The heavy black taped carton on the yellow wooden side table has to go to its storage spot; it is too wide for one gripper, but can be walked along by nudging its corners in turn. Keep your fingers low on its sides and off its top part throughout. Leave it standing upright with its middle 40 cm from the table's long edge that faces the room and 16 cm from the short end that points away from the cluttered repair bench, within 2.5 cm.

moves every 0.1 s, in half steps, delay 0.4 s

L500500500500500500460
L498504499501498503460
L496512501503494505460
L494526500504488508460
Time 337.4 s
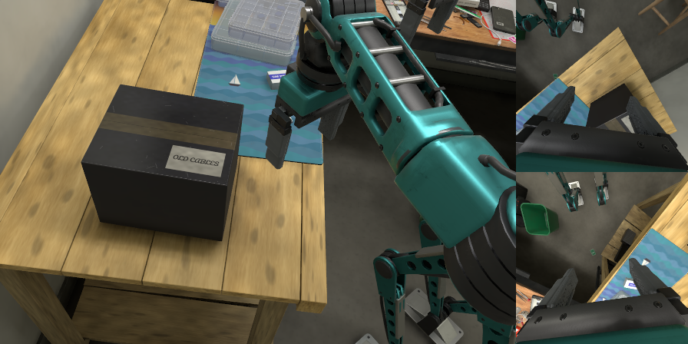C550 R594611435500600500422500438094e657571468 L531614359500600500421500438094e559566291

L487540500506482513460
L484550499511478518460
L482556498512476521460
L482558498512474521460
L479560500512472521461
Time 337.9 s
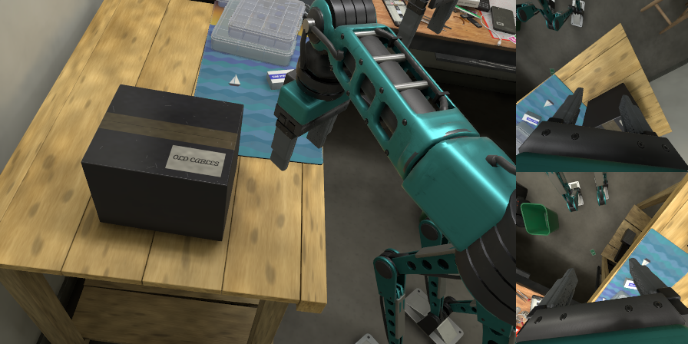C550 R594611435500600500421500438094e657571468 L529619359493600503427497432057e561563289

L480560498512472521500
L482560498514472523500
L482558498514472523500
L482558498512472521500
L480558496512472521500
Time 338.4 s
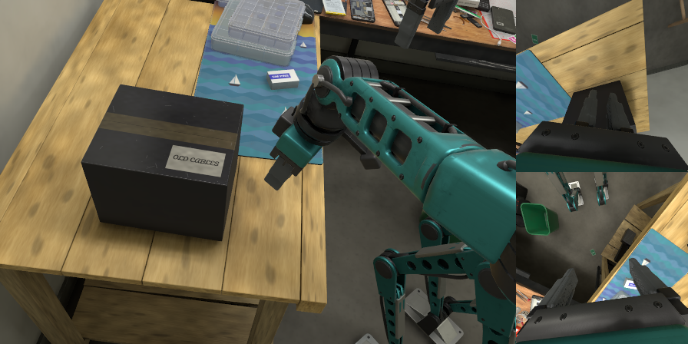C550 R594611435500600500421500438094e657571468 L524634358474596509445493416017e564560288

L480558496512472523500
L480554496512474521500
L482548496511476518500
L488538498508482515500
L492524499507488511500
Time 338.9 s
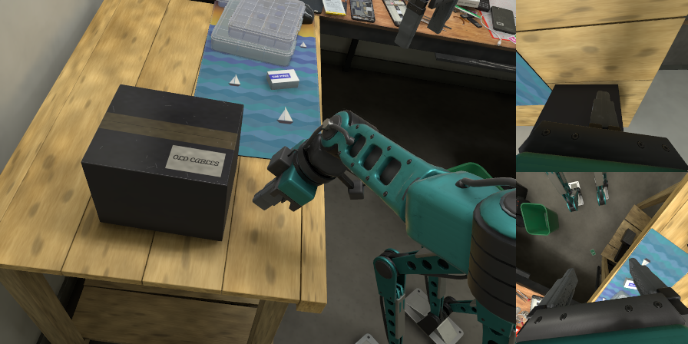C550 R594611435500600500421500438094e657571468 L519651357453587510470495405000e561564290

L496512499505494506500
hold
hold
L497500501
L488500498
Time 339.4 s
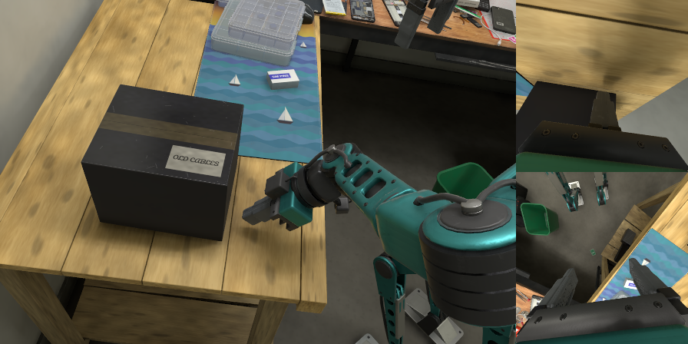C550 R594611435500600500421500438094e657571468 L516661357439579508488500401000e556574294

L476500497
L470500497
L470500497
L470500497
L470500497
L468500496
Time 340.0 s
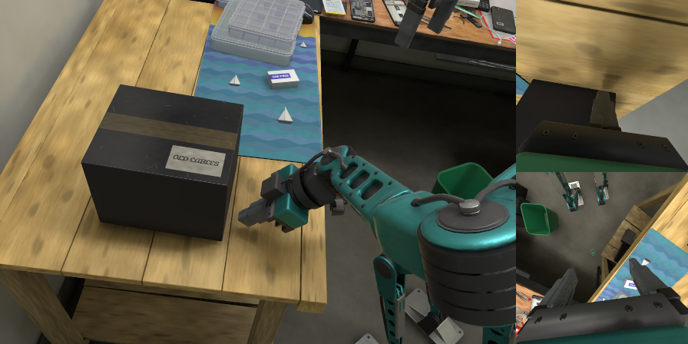C550 R594611435500600500421500438094e657571468 L513661356439579508488500401000e556574294

L465500497
L468498496
L471498497
L482498498
L490498499499498502500
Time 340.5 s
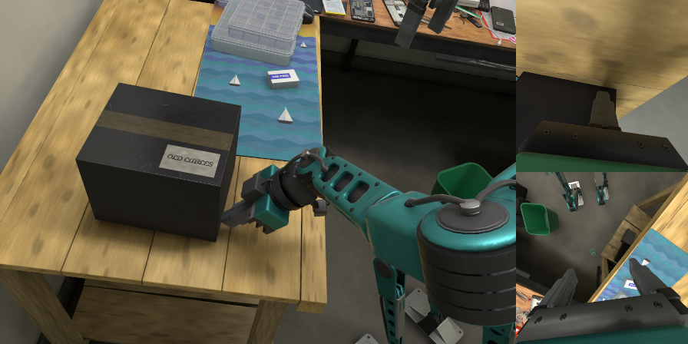C550 R594611435500600500421500438094e657571468 L506662355440579508487500401000e556574294

hold
hold
L509500511499498502534
L522500524501492504500
L537502548501486504500
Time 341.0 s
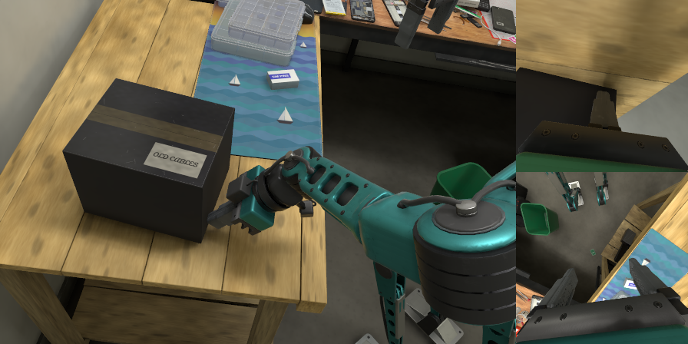C550 R594611435500600500421500438094e657571468 L500661354439579507488500401000e556575295

L546500567498482506500
L547500582498478506500
L544500592500476506500e477586579
L535500595499476508500e480582595
L523500593499478508500
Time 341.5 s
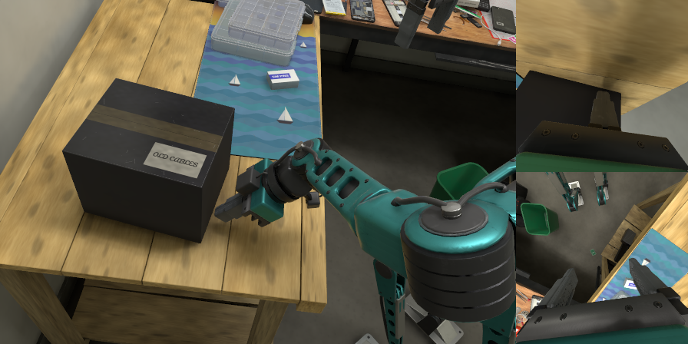C550 R594611435500600500421500438094e657571468 L505662360437578504494500400000e554580297

L498500573498482506500
L477500547499486504500
L466500521501492503500
L464500501501496503500
L467500492
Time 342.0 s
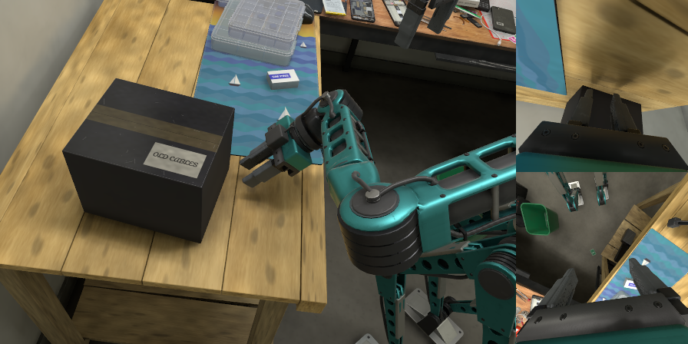C550 R594611435500600500421500438094e657571468 L515662387433573488517500401034e548604324

L468500488
L468500488
L462498488
L460498487
L458498487
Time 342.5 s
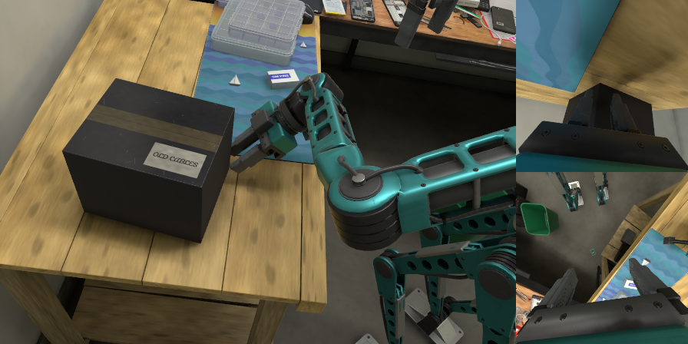C550 R594611435500600500421500438094e657571468 L507662390432572484523500403034e548606327

L459500485
L459500485
L460498487
L460498487
L462498488
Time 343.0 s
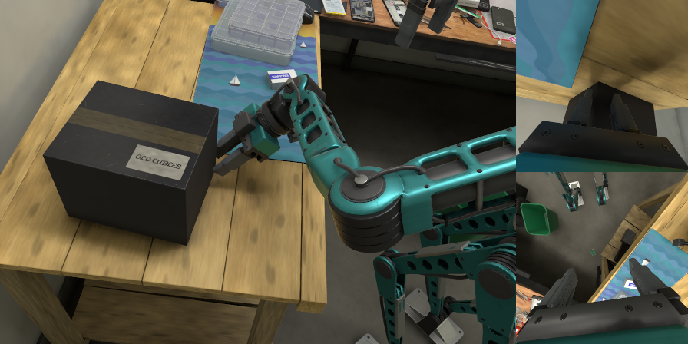C550 R594611435500600500421500438094e657571468 L499662388433572484523500403035e548604326

L468498488
L480500490
hold
L493500496
hold
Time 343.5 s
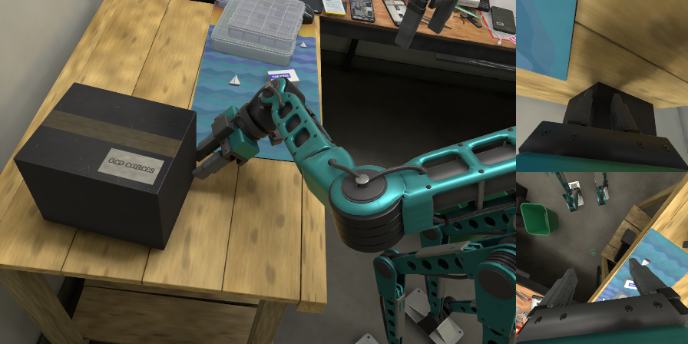C550 R594611435500600500421500438094e657571468 L489661385433572484523500403035e547603326

hold
L509500499500500500540
L524498497500500500540
L547494498500500500540e500492487
L563484499500500500540e499488485
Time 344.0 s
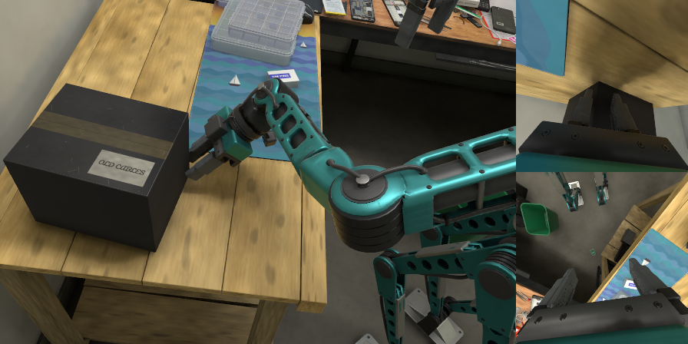C550 R594611435500600500421500438094e657571468 L487661384432572484523500403034e547603325

L573470500500500500540
L574460498498500499540
L565454500498500499532
L552452500
L538462499
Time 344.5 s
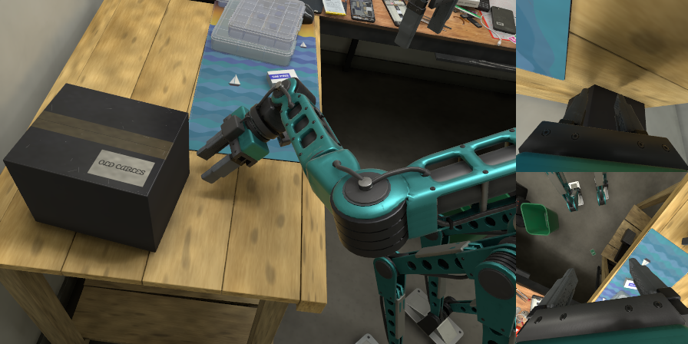C550 R594611435500600500421500438094e657571468 L498659384432572484523500403057e547601321

L523476499
L509488499
hold
L500500500
hold
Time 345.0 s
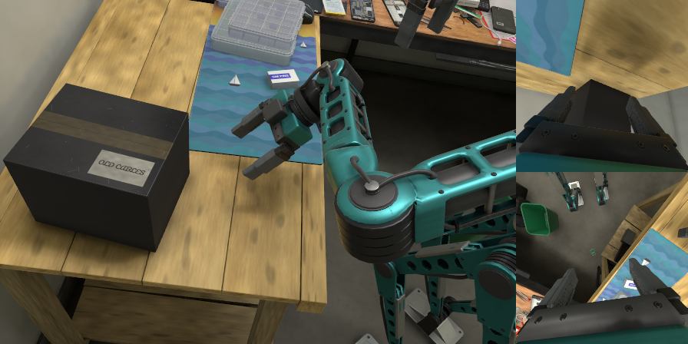C550 R594611435500600500421500438094e657571468 L513647384432572484523500403094e547598320

hold
hold
hold
hold
hold
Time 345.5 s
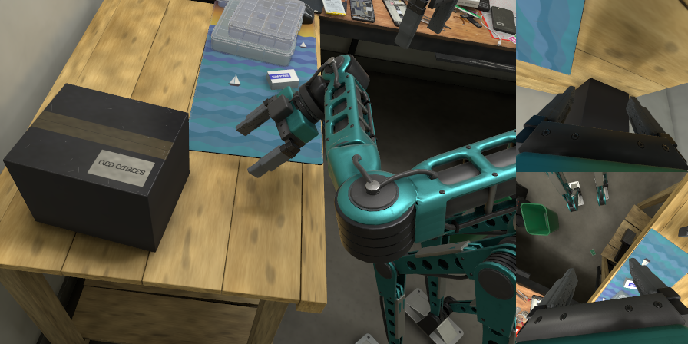C550 R594611435500600500421500438094e657571468 L513646384432572484523500403094e547598320

hold
hold
hold
hold
